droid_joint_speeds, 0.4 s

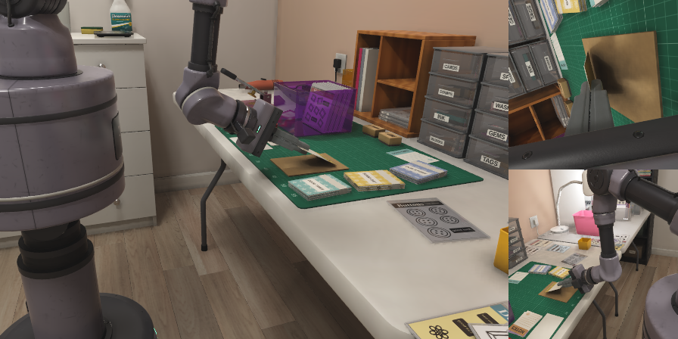R joints 26 64 122 133 82 -117, 554 -144 788, 89 -1 -46, -46 0 -89, 0. Torso joints 108. Camera 142 -926 1075, 33 87 -37, 94 -35 2

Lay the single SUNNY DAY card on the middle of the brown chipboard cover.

[0.01, 0.01, 0.00, -0.01, 0.00, 0.00, 0.82, 0.000]
